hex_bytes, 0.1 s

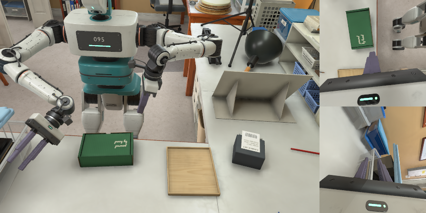R -449 693 548, -44 29 -85, -56 -83 1, 34. L -55 675 823, -26 97 -3, -10 0 100, 0. Base. Camera 871, 2 62 78, 100 -4 0

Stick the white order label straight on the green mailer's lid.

8047FD7FF800800800BB47FB7FF7FE8047FF7F2FFF80080085B
